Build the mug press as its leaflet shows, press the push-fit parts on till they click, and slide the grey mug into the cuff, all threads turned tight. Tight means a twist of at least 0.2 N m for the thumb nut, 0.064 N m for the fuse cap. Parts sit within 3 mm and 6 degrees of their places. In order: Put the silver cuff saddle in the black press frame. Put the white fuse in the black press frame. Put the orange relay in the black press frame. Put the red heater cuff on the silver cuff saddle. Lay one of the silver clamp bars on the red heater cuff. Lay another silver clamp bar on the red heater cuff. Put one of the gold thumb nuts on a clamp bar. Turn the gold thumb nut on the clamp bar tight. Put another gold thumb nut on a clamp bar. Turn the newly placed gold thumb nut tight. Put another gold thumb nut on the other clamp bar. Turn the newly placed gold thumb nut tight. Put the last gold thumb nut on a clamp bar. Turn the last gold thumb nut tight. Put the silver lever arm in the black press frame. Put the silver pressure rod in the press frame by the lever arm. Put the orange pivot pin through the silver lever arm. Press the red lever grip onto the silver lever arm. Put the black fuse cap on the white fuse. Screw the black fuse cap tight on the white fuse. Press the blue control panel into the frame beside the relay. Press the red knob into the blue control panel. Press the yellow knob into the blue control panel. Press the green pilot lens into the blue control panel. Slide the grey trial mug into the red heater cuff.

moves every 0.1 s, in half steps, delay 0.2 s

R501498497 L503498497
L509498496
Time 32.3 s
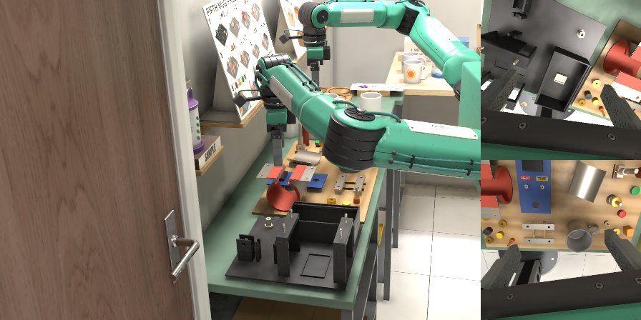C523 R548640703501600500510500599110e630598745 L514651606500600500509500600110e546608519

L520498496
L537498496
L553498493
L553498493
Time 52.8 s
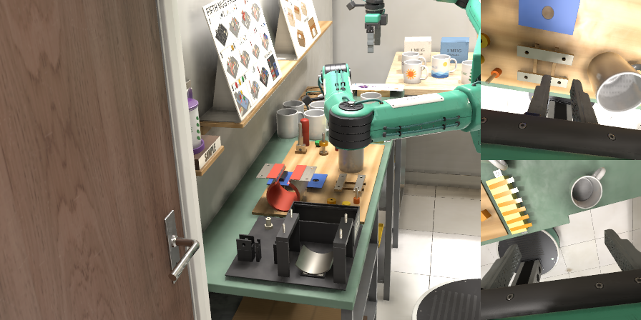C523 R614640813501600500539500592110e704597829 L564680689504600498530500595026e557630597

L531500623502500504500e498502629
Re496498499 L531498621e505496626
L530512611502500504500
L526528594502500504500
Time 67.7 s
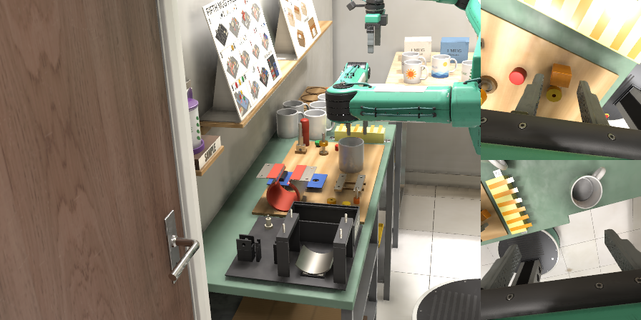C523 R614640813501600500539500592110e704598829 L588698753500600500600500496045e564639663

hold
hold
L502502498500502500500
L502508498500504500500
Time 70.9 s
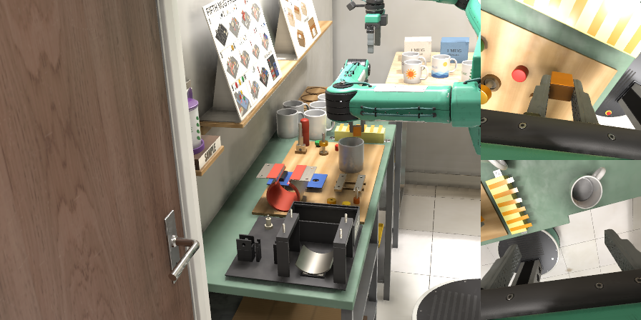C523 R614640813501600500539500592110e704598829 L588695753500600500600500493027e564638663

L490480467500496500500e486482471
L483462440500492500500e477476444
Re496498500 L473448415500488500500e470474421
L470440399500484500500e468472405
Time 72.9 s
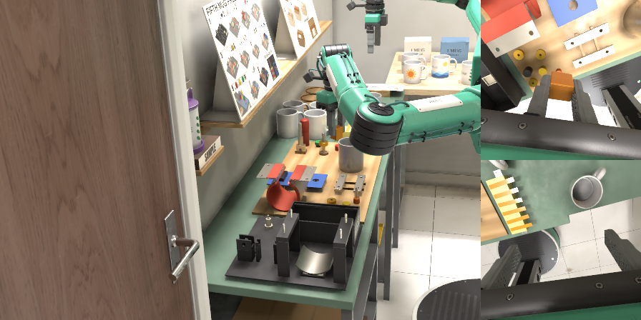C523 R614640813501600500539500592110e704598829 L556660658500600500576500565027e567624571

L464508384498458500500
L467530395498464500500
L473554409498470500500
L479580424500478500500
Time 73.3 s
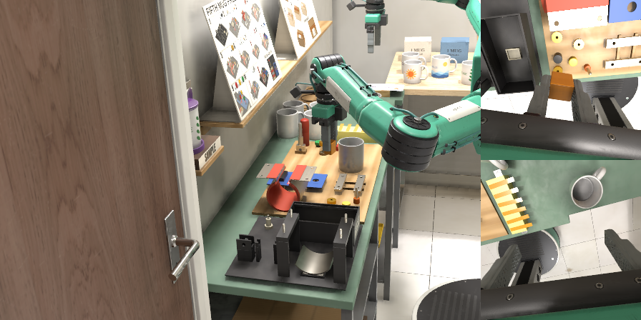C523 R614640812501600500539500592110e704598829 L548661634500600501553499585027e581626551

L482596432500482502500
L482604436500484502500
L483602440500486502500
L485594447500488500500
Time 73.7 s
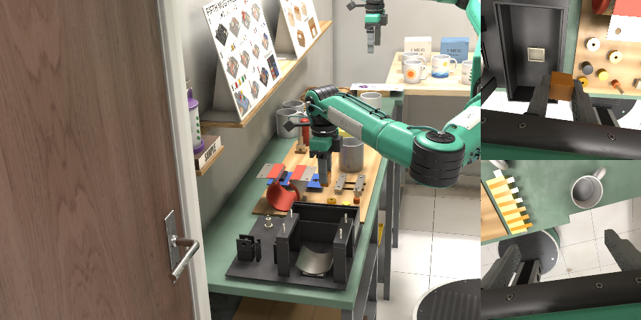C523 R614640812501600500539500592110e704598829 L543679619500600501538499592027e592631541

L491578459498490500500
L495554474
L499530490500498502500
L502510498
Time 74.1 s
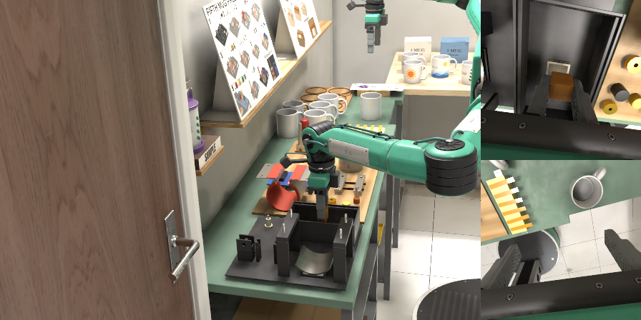C523 R614640812501600500539500592110e704598829 L540698609500600500531500595027e598634537

hold
hold
hold
hold
hold
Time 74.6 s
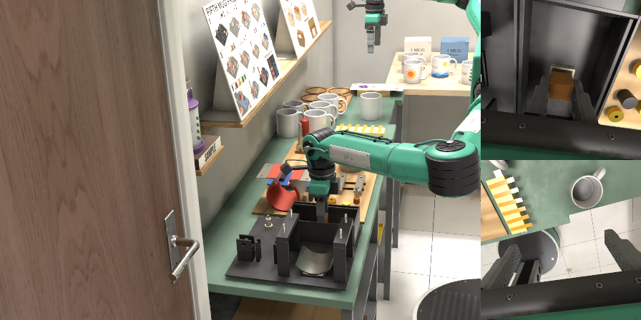C523 R614640812501600500539500592110e704598829 L540700608500600500530500595027e599635536

hold
L500498502
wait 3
L502500500
L502504498500498500500
L502506498
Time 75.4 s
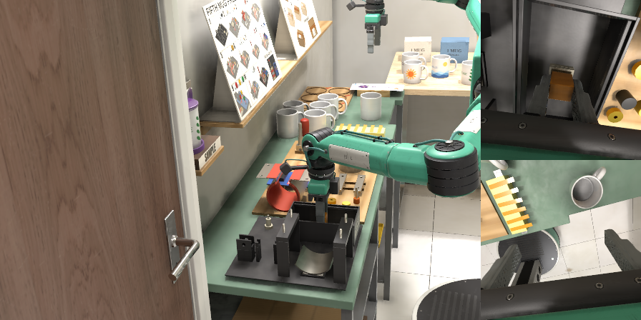C523 R614640812501600500539500592110e704598829 L540700608500600500530500595027e599635536

L502506500
L502506500
L502506500
L502504500
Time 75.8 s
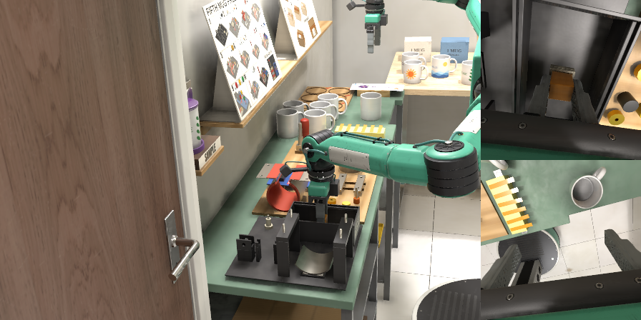C523 R614640812501600500539500592110e704598829 L540702608500600500530500596027e599635536

hold
hold
hold
L502500500
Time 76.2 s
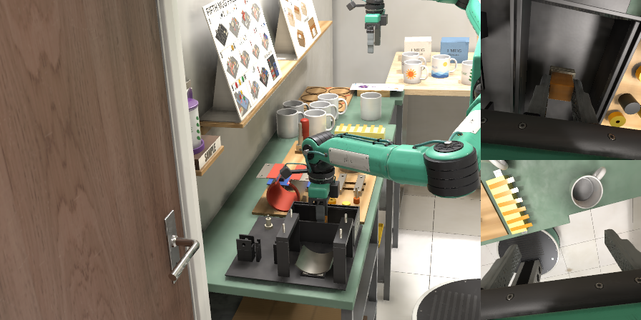C523 R614640812501600500539500592110e704598829 L540703608500600500530500596027e599635536

L502502500
L502506500
L502510500
L502514500
L502518500
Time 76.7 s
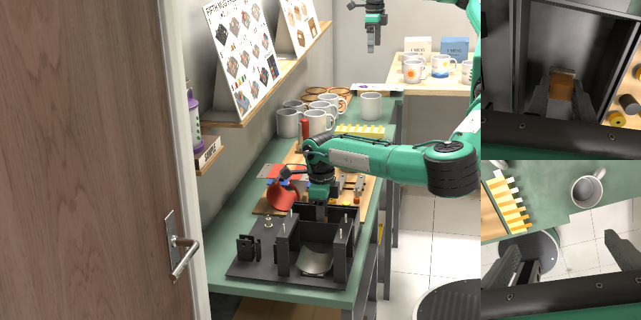C523 R614640812501600500539500592110e704598829 L540703608500600500530500596027e599635536

L502520500
hold
hold
L502512500e496494500
L502508500
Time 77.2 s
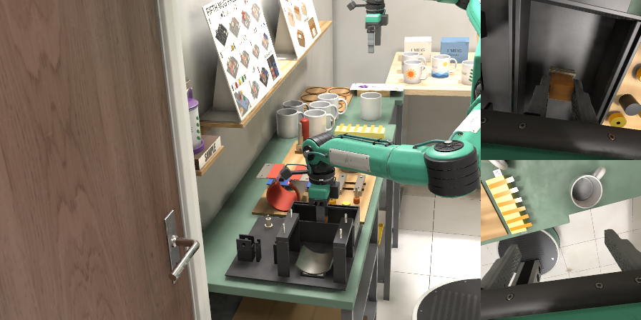C523 R614640813501600500539500592110e704598829 L540703608500600500529500596027e598635537

L502504500
L502500500
L502496500
L502494500
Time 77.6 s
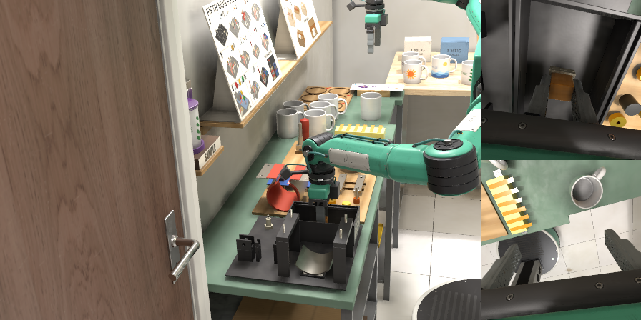C523 R614640813501600500539500592110e704598829 L540703608500600500529500596027e598634537

hold
hold
L502496500
L502498500500500500510
hold
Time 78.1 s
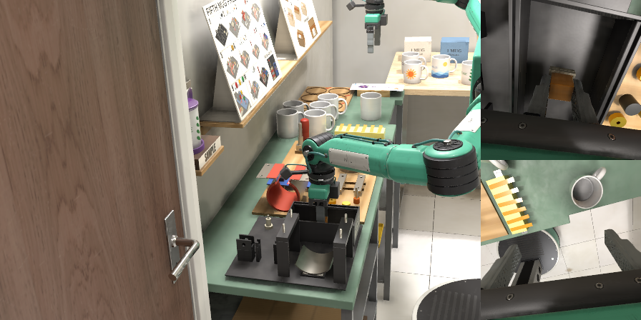C523 R614640812501600500539500592110e704598829 L540703608500600500530500596027e598634536

hold
hold
L500496500
L502488500
L502476500
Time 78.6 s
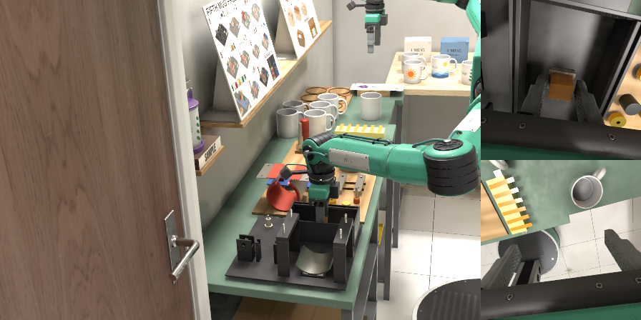C523 R614640812501600500539500592110e704598829 L540703608500600500529500596037e598634536

L502456500
L500442500
L500438504
L499442512500500500540
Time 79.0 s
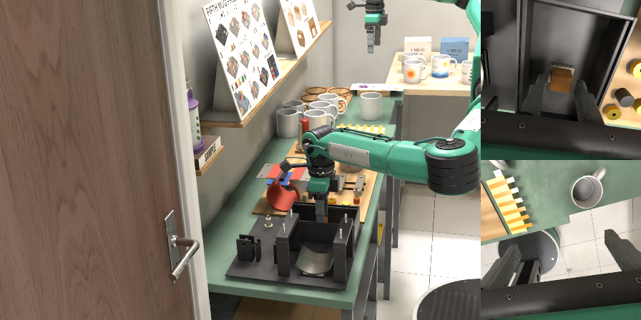C523 R614640812501600500539500592110e704598829 L540697608500600500530500596037e599634536

L494442533500500502540
L487444556503500506540
L480458581503500510540
L474474600504500514530
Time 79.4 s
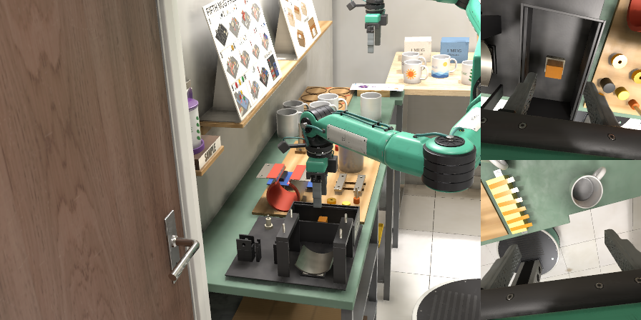C523 R614640812501600500539500592110e704598829 L539685613499600501530500596073e597632537

L471488612504500516500e425496566
L470496617504500516500e424496572
L471498612504500516500e431498575
L476498600504502516500e442500570
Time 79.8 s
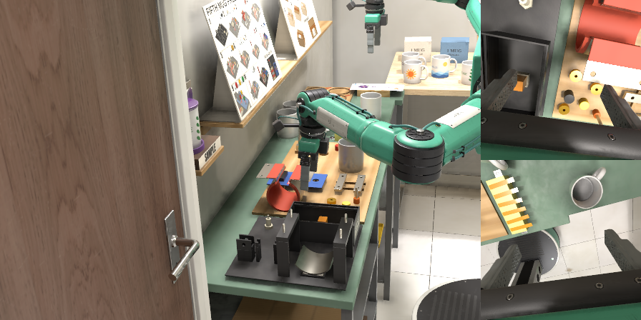C523 R614640812501600500539500592110e704598829 L533680634489599503529500596110e584632548

L483498573503502512500
L489498544503500508500
L496498519
hold
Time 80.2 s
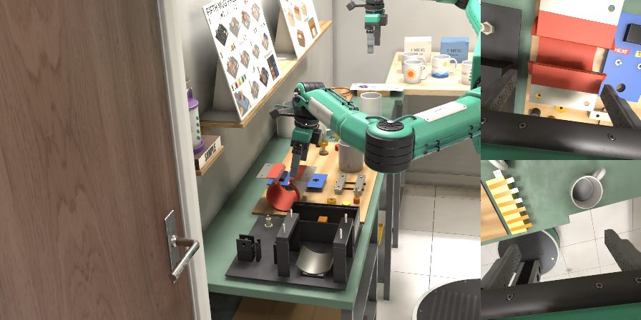C523 R614640813501600500539500592110e704598829 L528680652481598505530501595110e573631561

hold
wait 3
L502500498
hold
hold
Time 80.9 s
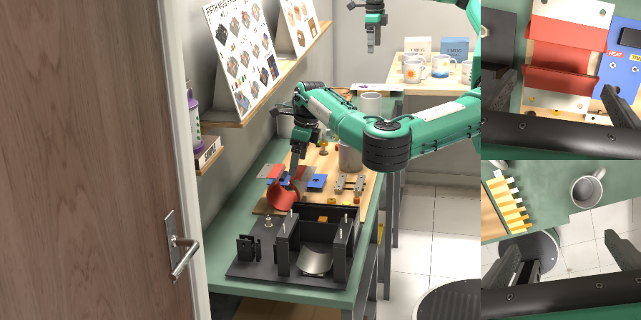C523 R614640813501600500539500592110e704598829 L528680654480598506530501595110e571632563

L502498500
hold
L502500500
L502502500
L500508500
L500514500
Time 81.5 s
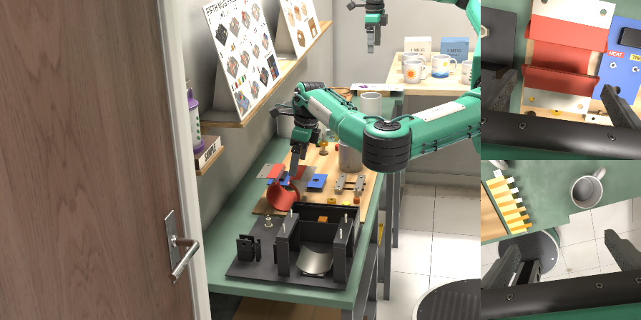C523 R614640813501600500539500592110e704598829 L528680654480598506530501595110e572632563

L500520500
L502522500
L502518498
L502512498502500500500
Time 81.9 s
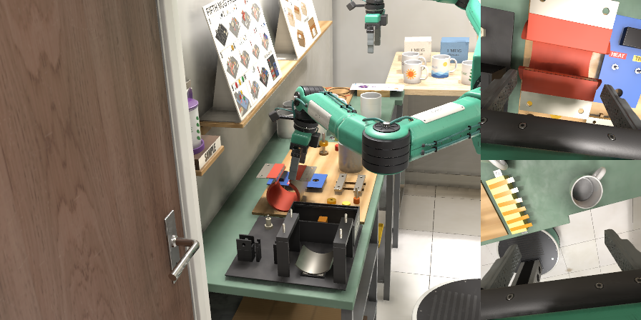C523 R614640813501600500539500592110e704598829 L527684654480598506530501595110e571633563

hold
hold
L502498500
L502498500500500500460
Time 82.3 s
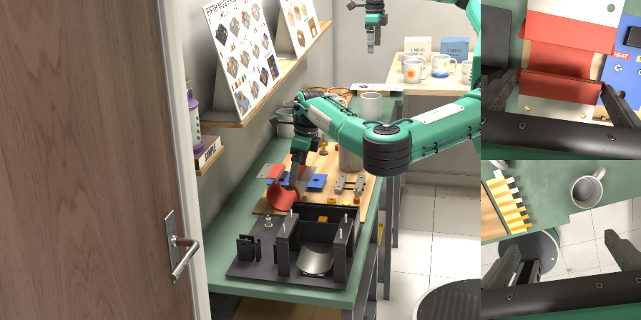C523 R614640812501600500539500592110e704598829 L528686654480598506530500595110e572634563

L502500500500500500460
L502500500500500500460
L502500500500500500490
L500498500500500500490
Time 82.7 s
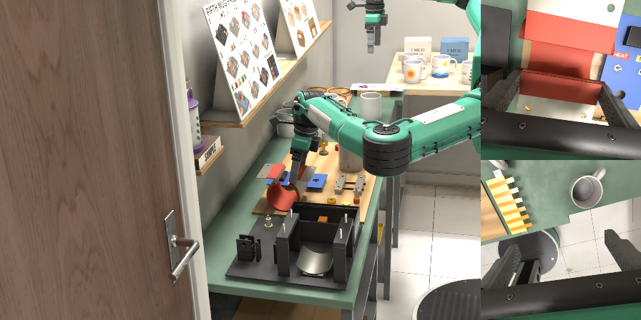C523 R614640812501600500539500592110e704598829 L528686654480598506530500595100e572634563

L500498500500500500490
hold
L502500498
hold
hold
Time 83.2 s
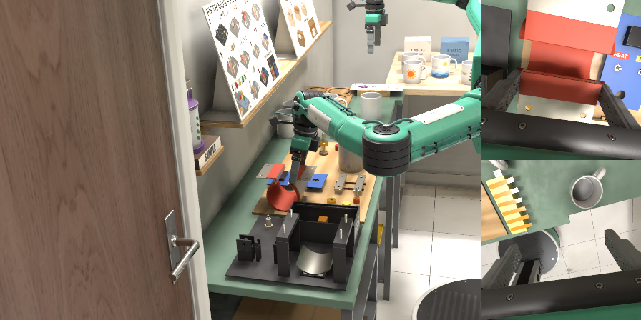C523 R614640812501600500539500592110e704598829 L527686654480598506530500595100e572634563

hold
L500490500
L500476500
L502456500
L502444500
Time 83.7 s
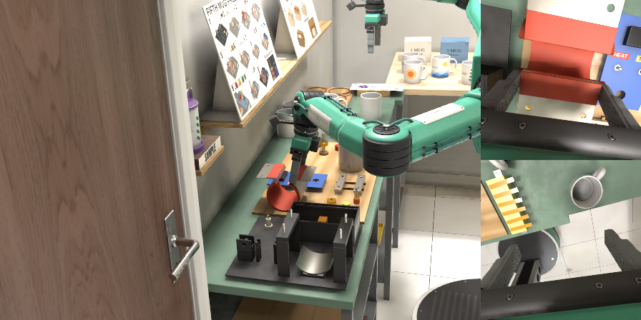C523 R614640813501600500539500592110e704598829 L528686654480598506530500595100e572634563

L502448500
L502464500
L502480500
hold
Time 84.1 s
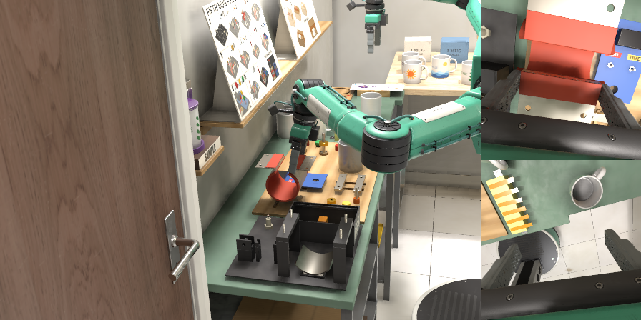C523 R614640812501600500539500592110e704598829 L528677654480598506530500595100e571631563

hold
L502496498500500502500
L501496496
L506488485
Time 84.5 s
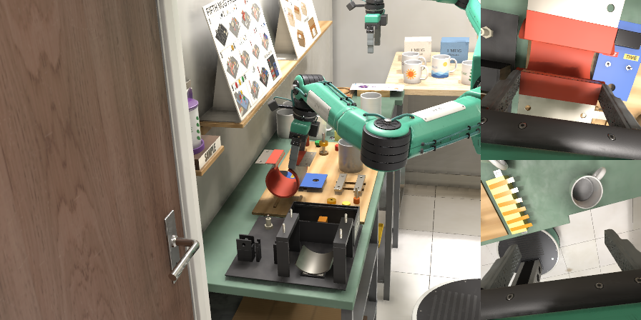C523 R614640812501600500539500592110e704598829 L528675654480598506530500595100e571631564

L512480470
L523464443e535482455
L532450419
L537440405
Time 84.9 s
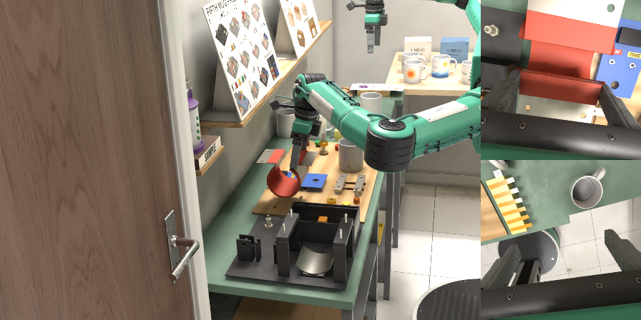C523 R614640813501600500539500592110e704598829 L529673650480598506530500595100e573630561

L538440401
L538438397
L536442397
L533452395
